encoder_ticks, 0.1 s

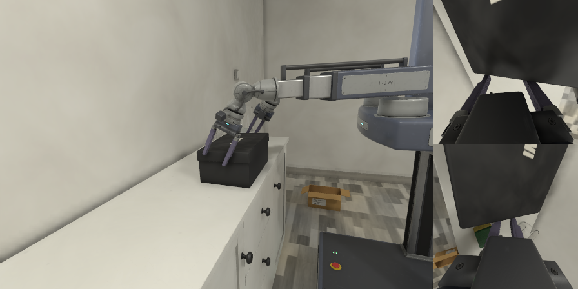R joints -35 52 49 -26 -68 -52, 600 75 123, 53 -11 -84, 85 6 52, 21. L joints 26 63 63 6 -65 -119, 635 413 111, 41 12 -90, -91 6 -40, 70. Torso joints 616. Camera 303 1128 357, 40 -88 -25, -92 -40 -6
1652,52,49,1751,1271,1455,21,2341,63,63,2111,1310,694,70,616

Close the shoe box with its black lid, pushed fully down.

1649,54,51,1755,1276,1460,20,2340,63,62,2117,1304,690,70,599
